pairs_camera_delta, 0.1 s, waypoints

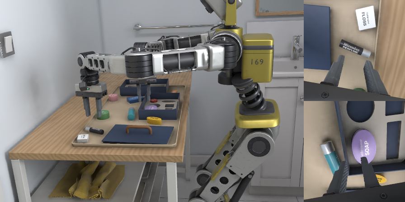R -32 -11 1491, 5 95 31, 100 -4 -4, 27. L -224 48 1350, 5 95 31, -93 -6 35, 39. Base. Camera 534, -5 -95 -31

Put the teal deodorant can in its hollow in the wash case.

R: position x=-57 y=+20 z=+5 rotation rx=-0.2 ry=-3.1 rz=-0.7 | L: position x=-33 y=+46 z=-59 rotation rx=-1.1 ry=-22.2 rz=-7.4 | base forward=+0 left=+0 turn_left=+0.0
